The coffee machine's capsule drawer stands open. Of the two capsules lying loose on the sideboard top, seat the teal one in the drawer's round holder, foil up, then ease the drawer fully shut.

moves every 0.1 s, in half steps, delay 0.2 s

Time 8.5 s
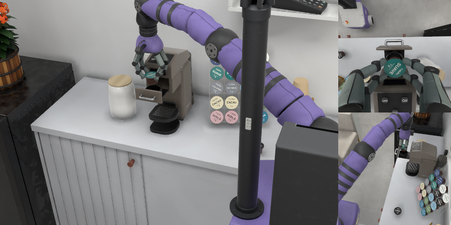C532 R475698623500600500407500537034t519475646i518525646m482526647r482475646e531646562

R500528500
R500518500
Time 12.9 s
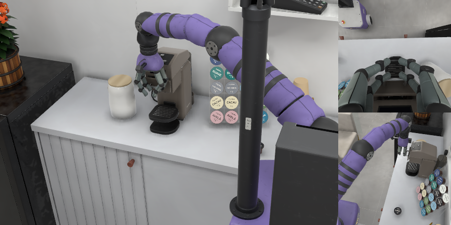C532 R474714622500600500407500537017t519484646i518517647m482518647r482483646e531644561

Rr500501500
hold
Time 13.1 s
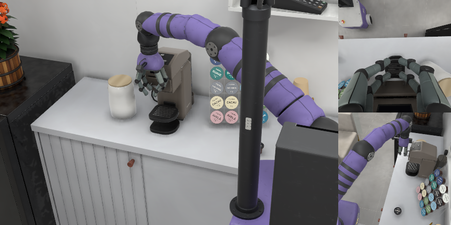C532 R475714623500600500407500537017t519484646i518517647m482518647r482482646e531645562

R499498498t500497500i500503500m500502499r500498499
R496498486t500491500i500509500m500509499r500491499
R489496472t500486500i500514500m500514500r500486500
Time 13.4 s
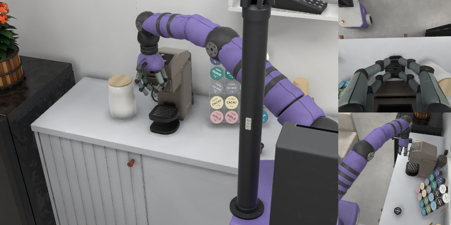C532 R475714623500600500407500537017t519484646i518517647m482517647r482483647e531644561

R479482449t500484500i500516500m500517500r500483500
R472468432i500512500m500512500r500488500
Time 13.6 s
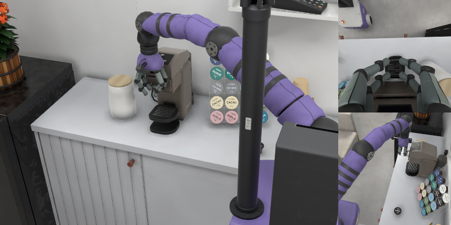C532 R474714622500600500407500537023t519480647i518519647m482520646r482480646e531643561

R472452428
R474444438m500502500
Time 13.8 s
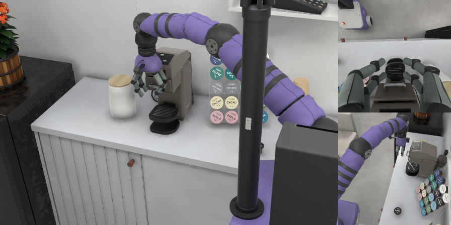C532 R472712617500600500407500537043t519470647i518529647m482530647r482471646e530639558

R482454457
R491470475
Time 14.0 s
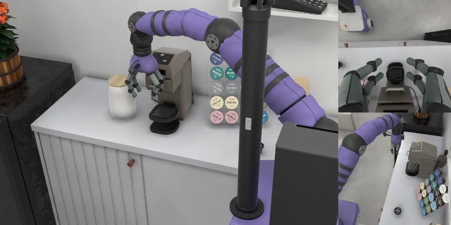C532 R470709610500600500407500537053t519465647i518534647m482535646r482465646e530634553

R495486489
R498494497
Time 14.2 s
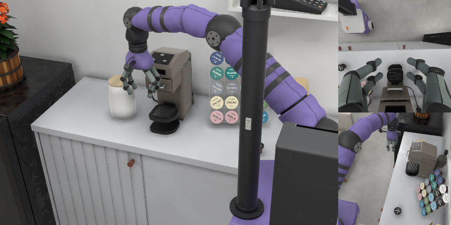C532 R467702603500600501407500537055t519464647i518536647m482536646r482464646e530630549

hold
hold
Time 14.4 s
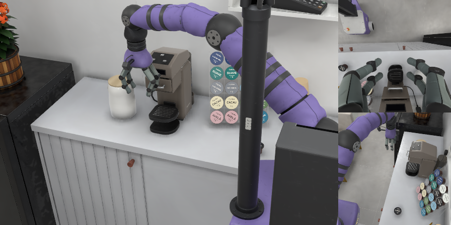C532 R466700602500600500407500537055t519464647i518536647m482536646r482464646e530630549

hold
hold
